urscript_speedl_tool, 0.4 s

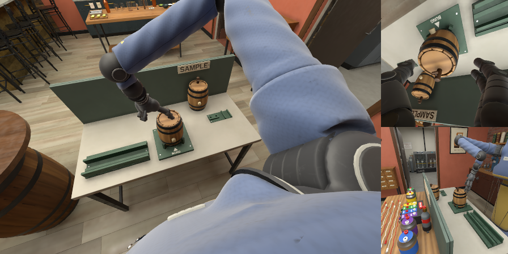R -181 576 524, 15 94 29, -99 12 12, 136, tips 0 -80 177, 15 78 179, -15 78 178. Base. Camera 890, 0 79 62, 100 0 0

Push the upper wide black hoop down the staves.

speedl(in_tool([0.098, 0.031, 0.059, 0.22, -0.43, 0.49]), a=5)
rq_move(0)
set_thumb([0.000, -0.041, -0.022])
set_index([0.000, 0.039, -0.020])
set_middle([0.000, 0.039, -0.020])
set_base([0.000, 0.000, 0.000])
